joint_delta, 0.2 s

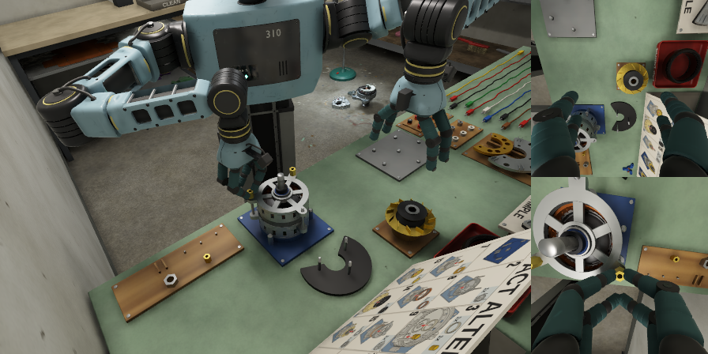R joints 83 36 -82 120 -93 97 -43, 370 -76 124, 0 0 -100, 61 -80 0, 5, tips 18 -10 129, 19 11 130, -19 4 127, -19 -5 127. L joints 131 58 -118 113 -68 90 79, 423 240 220, 0 0 -100, 87 49 0, 108, tips 19 62 132, 19 -62 131, -19 -62 131, -19 63 131. Torso joints 697. Base. Camera 917 -51 611, -76 3 -65, 11 99 -9

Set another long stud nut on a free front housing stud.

R494476505493497506901495t500530480i500455455m500463464r500538463 L500501500500500500500501t500500500i500500500m500499501r500500500 B500500500
